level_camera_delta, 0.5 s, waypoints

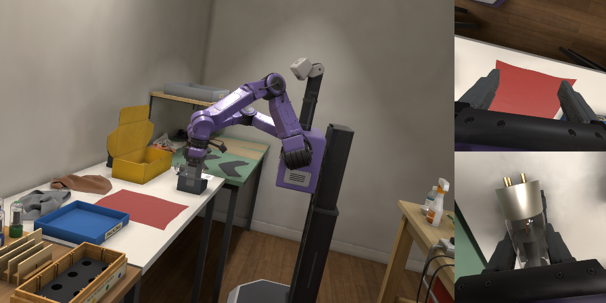R -107 529 1774, 0 100 0, -23 0 -97, 46. L -56 405 1272, 0 100 0, -17 0 -99, 94. Base. Camera 554, 4 22 98, 99 -17 0

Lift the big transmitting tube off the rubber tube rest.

R502458499500500500496 L500500500
